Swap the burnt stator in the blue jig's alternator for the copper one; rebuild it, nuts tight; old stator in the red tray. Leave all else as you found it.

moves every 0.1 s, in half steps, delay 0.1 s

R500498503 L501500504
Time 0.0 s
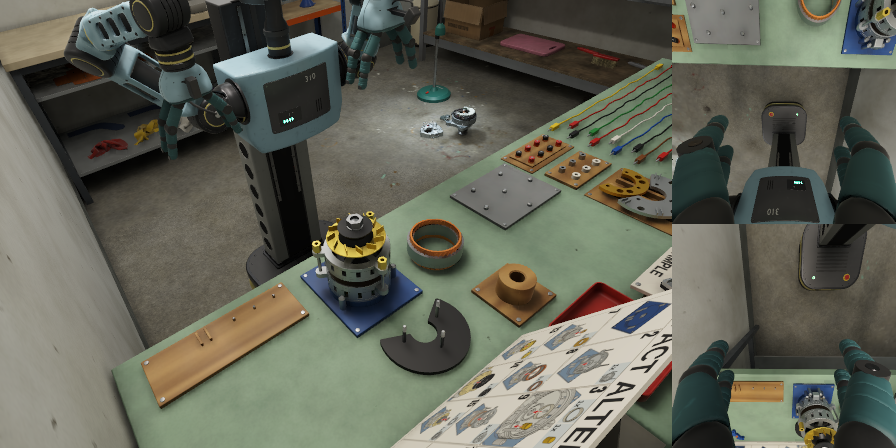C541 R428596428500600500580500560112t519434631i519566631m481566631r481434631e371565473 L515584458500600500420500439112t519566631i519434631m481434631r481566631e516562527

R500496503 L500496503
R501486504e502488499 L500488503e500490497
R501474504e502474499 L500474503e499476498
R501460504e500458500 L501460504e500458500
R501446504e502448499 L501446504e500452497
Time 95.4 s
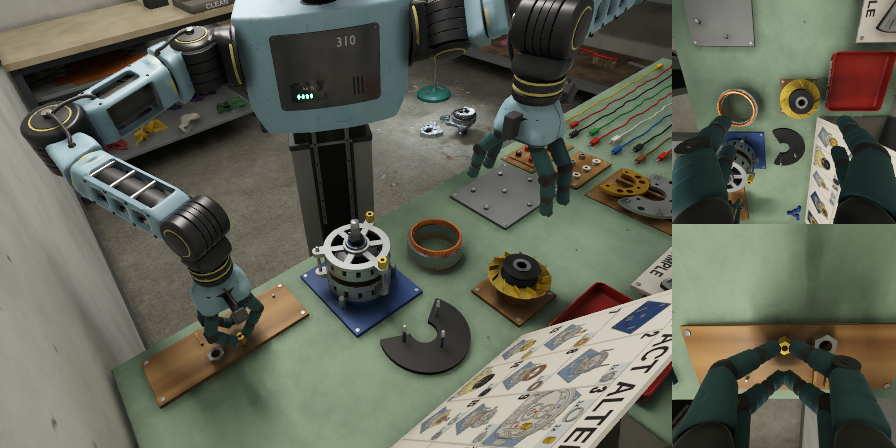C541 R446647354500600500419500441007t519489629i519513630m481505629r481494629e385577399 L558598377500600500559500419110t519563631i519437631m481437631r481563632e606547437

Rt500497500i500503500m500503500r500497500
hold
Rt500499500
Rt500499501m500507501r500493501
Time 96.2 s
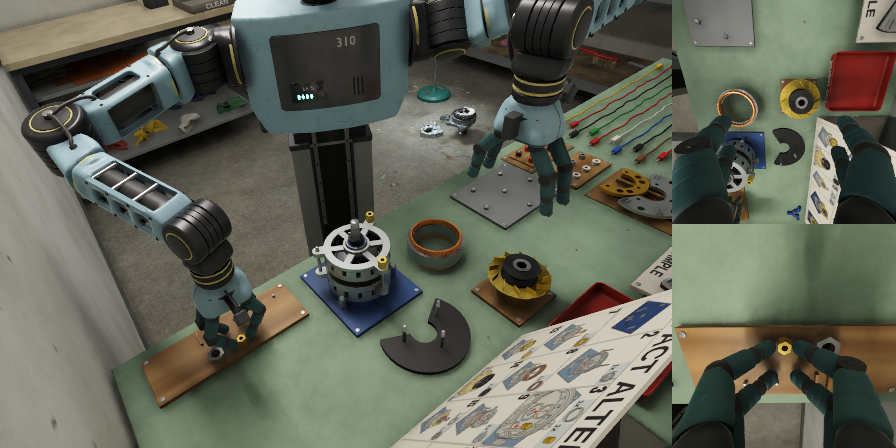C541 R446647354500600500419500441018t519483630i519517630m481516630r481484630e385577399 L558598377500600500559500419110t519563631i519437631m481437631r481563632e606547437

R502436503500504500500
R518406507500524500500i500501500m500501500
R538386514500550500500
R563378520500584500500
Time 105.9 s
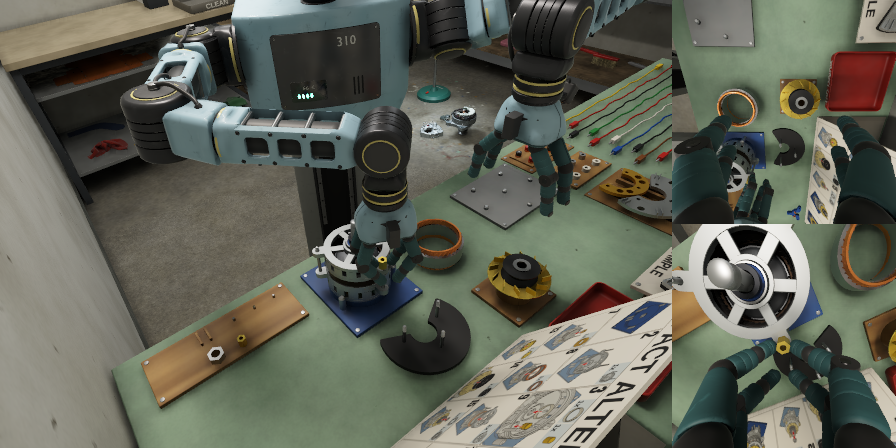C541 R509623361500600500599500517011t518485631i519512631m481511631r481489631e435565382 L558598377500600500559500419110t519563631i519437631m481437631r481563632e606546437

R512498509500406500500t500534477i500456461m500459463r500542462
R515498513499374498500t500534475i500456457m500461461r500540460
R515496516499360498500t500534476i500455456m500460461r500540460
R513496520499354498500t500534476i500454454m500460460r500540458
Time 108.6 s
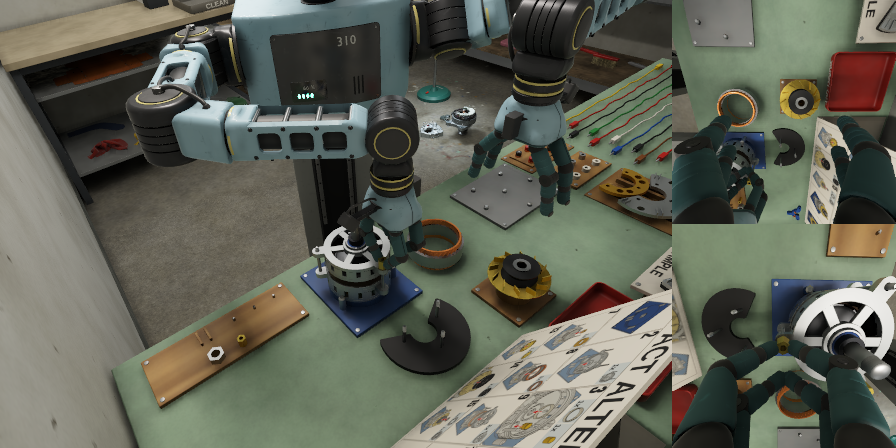C541 R511623369500600501439499579007t518488629i519511630m481505627r481495627e436566382 L558598377500600500559500419110t519563631i519437631m481437631r481563632e606546437

R500496497497512500500t500496500i500504500m500508501r500492501
R501498494499538498500t500493501i500507500m500511502r500487502
R503498490499578498500i500508500m500511503r500488502
R503500485500614500500i500506500m500509502r500491502
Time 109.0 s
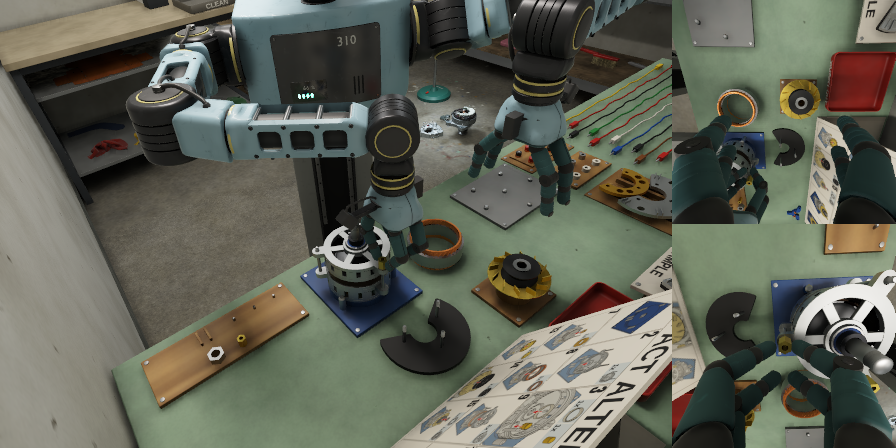C541 R512623368500600500450500587019t518482630i519517631m481515629r481485629e437566382 L558598377500600500559500419110t519563631i519437631m481437631r481563632e606546437

R501500482500636500500i500502500m500505502
R497500480500644500500t500499501
R491498479500648500500m500502501r500498501
R487498480500648500500t500504499i500493498m500495498r500505499
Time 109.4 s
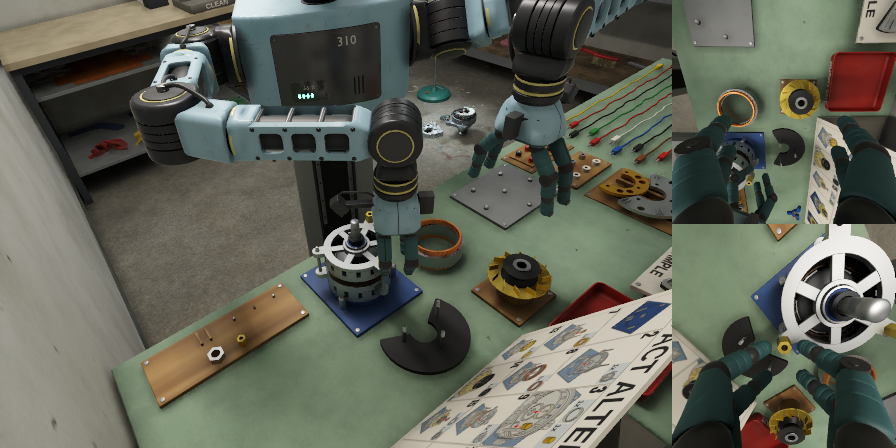C541 R512623365500600500520500598026t518479631i519521631m481522631r481479630e438566383 L558598377500600500559500419110t519563631i519437631m481437631r481563632e606546437

R484498482500648500500t500516494i500475490m500476490r500524491
R480498487499648498500t500505500i500496500m500497500r500503500
R477498490499648498500t500501502i500505502m500500502r500500502
R480498493500618500500t500495502m500504504r500497504
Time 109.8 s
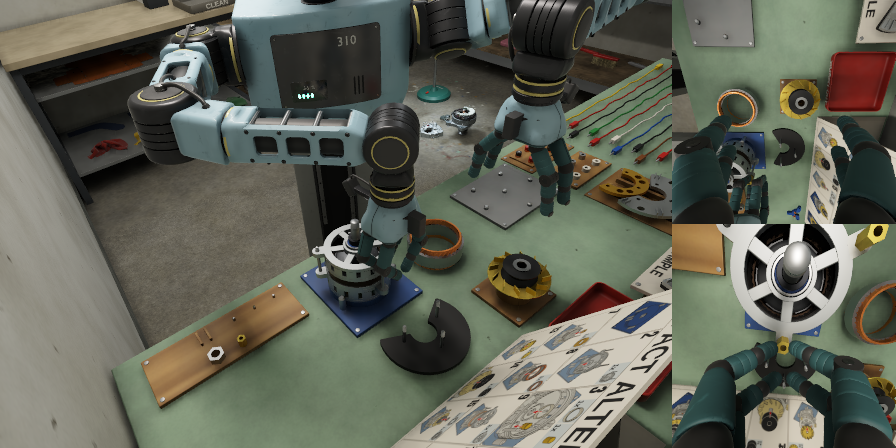C541 R510623362500600500585500553012t518486630i519514629m481511628r481489628e436566382 L558598377500600500559500419110t519563631i519437631m481437631r481563632e606546437

R488500497500570500500m500500502
R494500499500526500500m500498501r500503501
R498500501500500500500m500496501r500503500
R504498505500466500500t500511496i500486495m500486494r500514493
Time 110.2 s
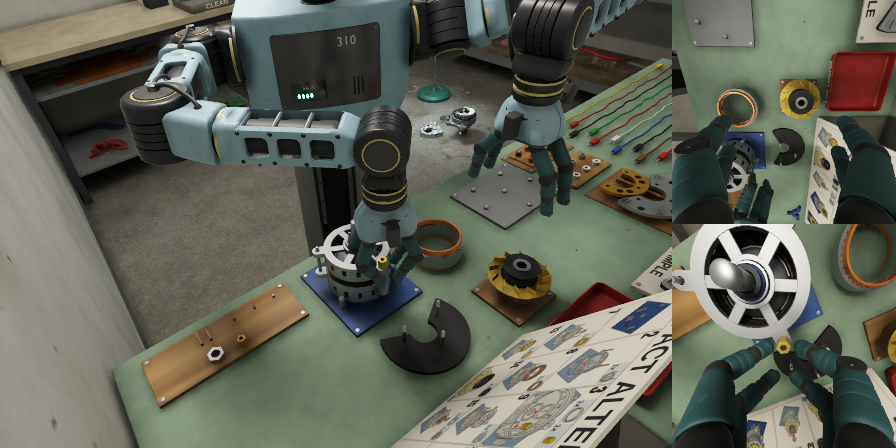C541 R509623361500600500599500516020t518482631i519518631m481513631r481488631e435565382 L558598377500600500559500419110t519563631i519437631m481437631r481563632e606546437

R509498508500422500500t500526487i500464480m500467478r500534477
R514498512500386500500t500501501i500498501m500501501r500498501
R515498516500364500500t501508497i500487494m500486494r500512494
R514498522500354500500t501522488i500467478m500468476r500531477
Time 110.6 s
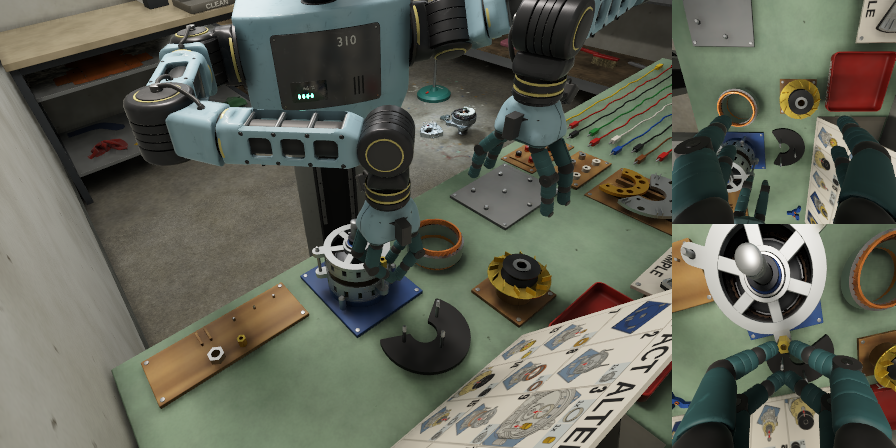C541 R510623362500600500584500554010t518486630i519513630m481507629r481494629e437566382 L558598377500600500559500419110t519563631i519437631m481437631r481563632e606546437

R510500523500352500500t500534475i500454456m500456454r500543455
R505498526500352500500i500455458
R498498530500352500500i500458460r500542455
R489496529500352500500t501525483i500465466
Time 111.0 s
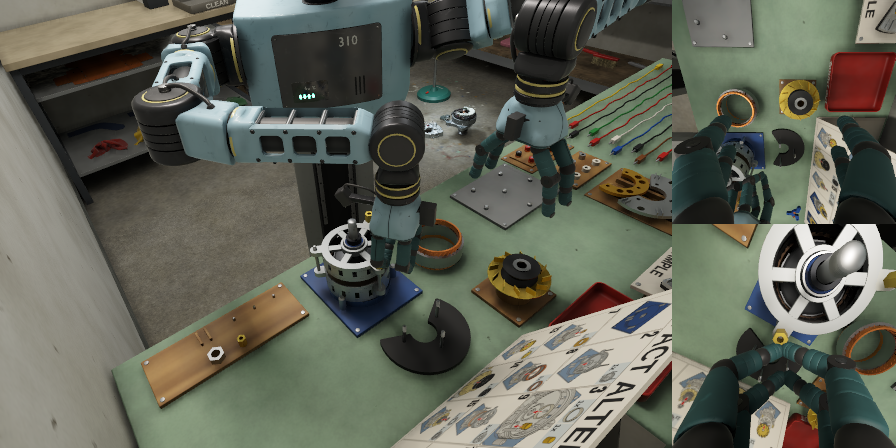C541 R514623365500600500519500598000t518496625i519502625m481505629r481496628e438566383 L559598377500600500559500419110t519563631i519437631m481437631r481563632e606546437

R484496525500352500500t501523484m500457454r500542455
R483498518500382500500t501519487i500468472m500461462r500539463
R486500508500430500500t501504498i500485490m500479485r500520486
R488500501500474500500t501486506i500509502m500507500r500492500
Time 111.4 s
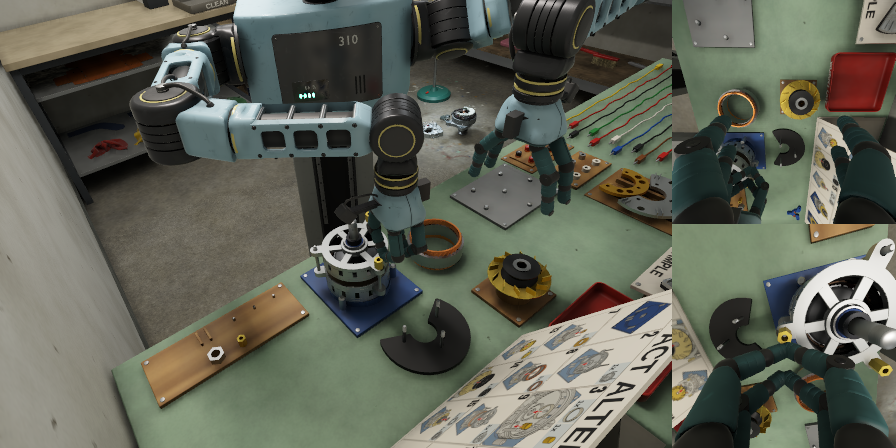C541 R513622369500600500447500585000t518499623i519504627m481505629r481496628e436566382 L559598378500600500559500419110t519563631i519437631m481437631r481563632e606546437

R489500496500500500500t501480508i500517504m500516502r500483503
R493498490500536500500t500480507i500519505
R497498487500578500500t500490503i500516503
R503498485500614500500t500497501i500507501
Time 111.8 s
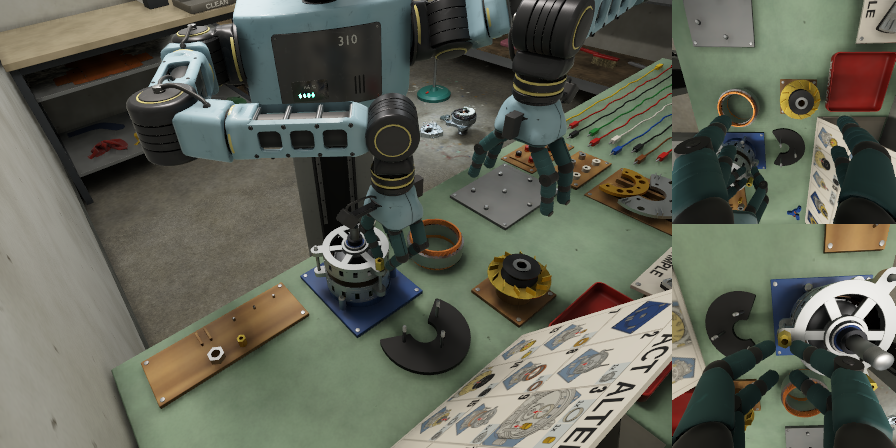C541 R511623368500600500450500587023t519479631i519519631m481518630r481482631e436566382 L558598377500600500559500419110t519563631i519437631m481437631r481563632e605546437

R505498484500636500500i500501500
R500498480500644500500t500501500i500498500
R493500478500648500500t500502500i500499500m500499500r500502500
R487500480500648500500t500504499i500494499m500495499r500507498
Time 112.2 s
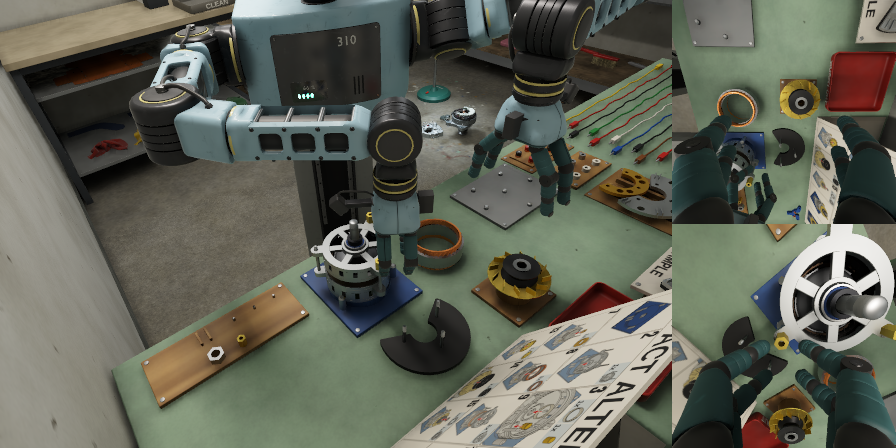C541 R512622365500600500520500598027t519479631i519522631m481520631r481479631e437566383 L558598377500600500559500419110t519563631i519437631m481437631r481563632e606546437

R484500482500648500500t500514495i500480493m500480493r500521492
R480498487500648500500t500505500i500495500m500496500r500505500
R478498491500648500500t500498501i500498502m500499502r500501502
R483498498500618500500i500506503m500502503r500498503
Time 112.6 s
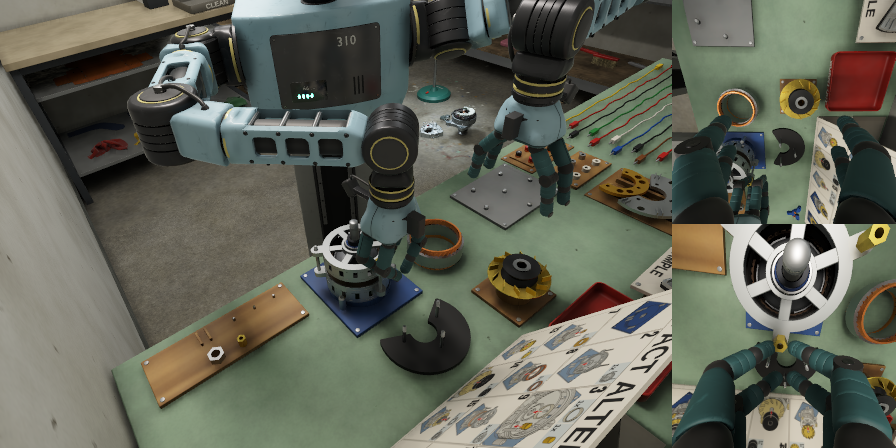C541 R510623362500600500585500553012t518484631i519512629m481510629r481491629e436566382 L558598377500600500559500419110t519563631i519437631m481437631r481563632e606546437

R488498501500570500500m500499501
R494498502500526500500t500512496i500486494m500487494r500513494
R498500501500500500500t500527487i500464478m500468478r500532478
R504500502499466498500t500537475i500454458m500458459r500542459
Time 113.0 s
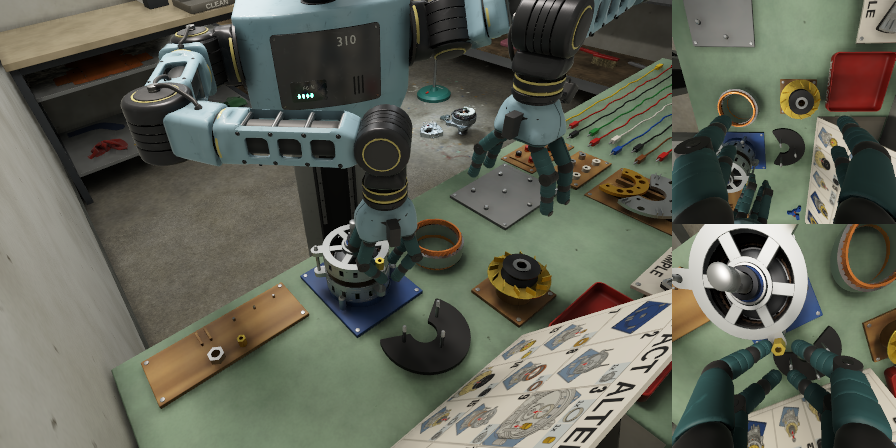C541 R508623362500600500599500516010t518483631i519509629m481506628r481494628e435566382 L558598377500600500559500419110t519563631i519437631m481437631r481563632e606546437

R512498506499422498500t500536475i500457458m500460460r500540459
R517496509499384498500
R519496515500362500500
R519496518500354500500
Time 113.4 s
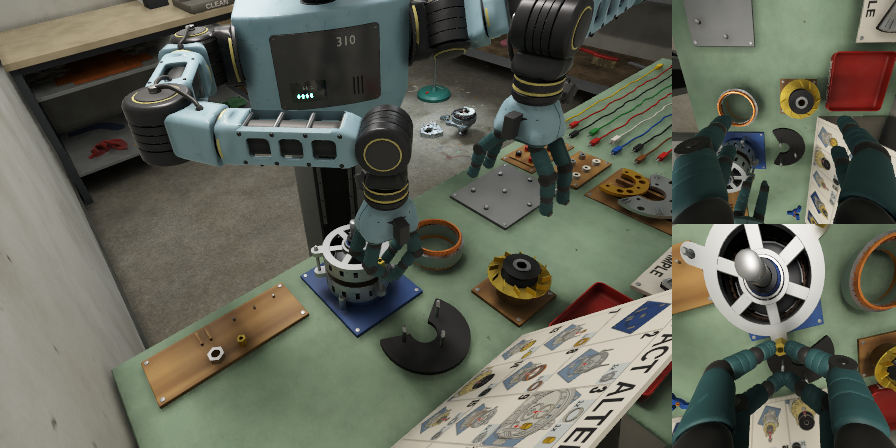C541 R510623362500600500584500554006t518486629i519508628m481505627r481496627e436566382 L558598377500600500559500419110t519563631i519437631m481437631r481563632e606546437

R516496521500352500500
R511496521500350500500
R508496524500350500500
R503496523499348498500
